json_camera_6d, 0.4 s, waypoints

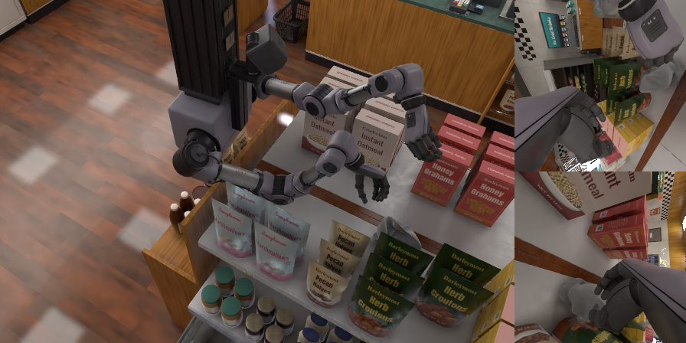R 368 87 1455, 12 97 21, 91 -19 38, 25, tips 15 27 124, 22 67 125, 5 67 125, -13 67 122, -32 68 110. L 501 -59 1272, 76 60 23, 54 -79 30, 33, tips 15 -23 124, 23 -71 126, 5 -71 125, -13 -71 122, -33 -71 109. Base. Camera 2736, 0 -61 -79
{"right": {"position": [0.368, 0.087, 1.455], "rotation": [-0.405, -0.143, 0.903, 0.906, -0.193, 0.376], "gripper": 0.025, "thumb": [0.015, 0.027, 0.124], "index": [0.022, 0.067, 0.125], "middle": [0.005, 0.067, 0.125], "ring": [-0.013, 0.067, 0.122], "little": [-0.032, 0.068, 0.110]}, "left": {"position": [0.501, -0.059, 1.272], "rotation": [-0.367, 0.103, 0.925, 0.535, -0.790, 0.300], "gripper": 0.033, "thumb": [0.015, -0.023, 0.124], "index": [0.023, -0.071, 0.126], "middle": [0.005, -0.071, 0.125], "ring": [-0.013, -0.071, 0.122], "little": [-0.033, -0.071, 0.109]}, "base": [0.000, 0.000, 0.000]}

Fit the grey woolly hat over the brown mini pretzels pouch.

{"right": {"position": [0.364, 0.044, 1.389], "rotation": [-0.281, -0.052, 0.958, 0.931, -0.258, 0.259], "gripper": 0.026, "thumb": [0.015, 0.026, 0.124], "index": [0.022, 0.067, 0.125], "middle": [0.005, 0.067, 0.125], "ring": [-0.013, 0.067, 0.122], "little": [-0.032, 0.068, 0.110]}, "left": {"position": [0.487, -0.104, 1.226], "rotation": [-0.275, 0.203, 0.940, 0.514, -0.795, 0.322], "gripper": 0.033, "thumb": [0.015, -0.023, 0.124], "index": [0.022, -0.071, 0.125], "middle": [0.005, -0.072, 0.125], "ring": [-0.013, -0.071, 0.122], "little": [-0.033, -0.071, 0.109]}, "base": [0.000, 0.000, 0.000]}
